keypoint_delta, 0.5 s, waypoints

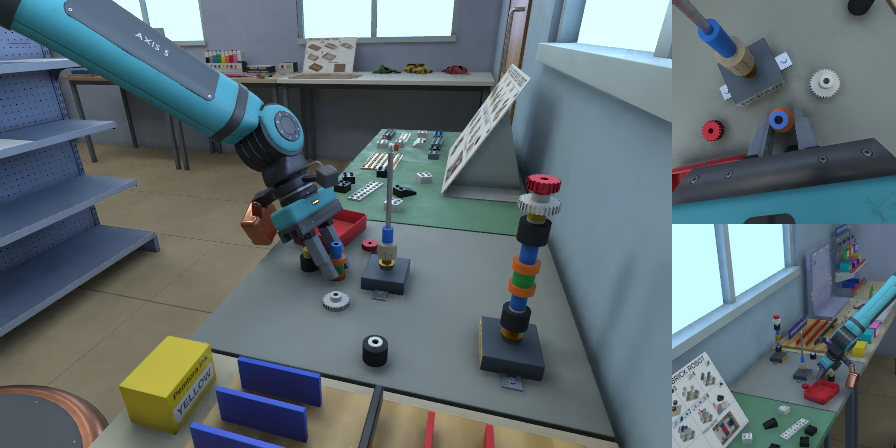R -7 333 547, 44 86 -27, -53 0 -85, 26. Camera 351, -1 43 90, 100 2 0

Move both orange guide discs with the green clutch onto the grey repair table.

R500500500510501517490501484
